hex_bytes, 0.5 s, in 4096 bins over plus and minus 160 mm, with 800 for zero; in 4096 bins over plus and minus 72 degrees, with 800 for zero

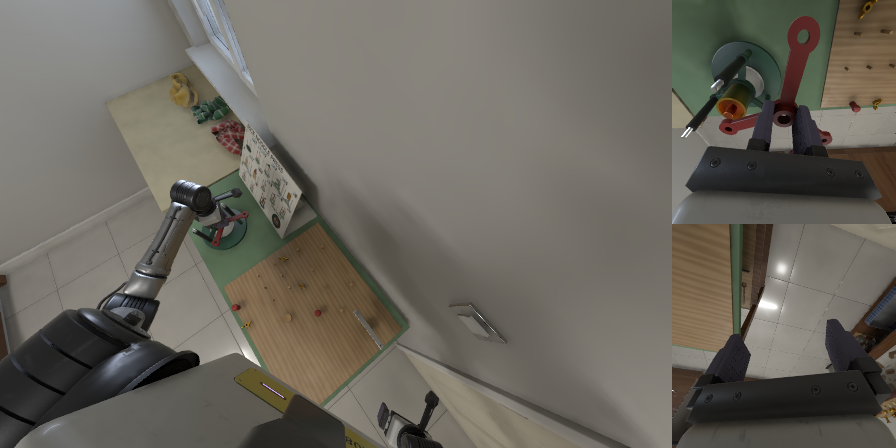R 172 757 -269, 0 100 0, 89 0 -46, 94. L -400 719 305, 0 100 -1, 39 -1 -92, 26. Base. Head 27 68. Camera 960, 0 93 38, 100 0 0

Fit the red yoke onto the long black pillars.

8008008008008008000005024397CF8077FB85AD35800800800800800
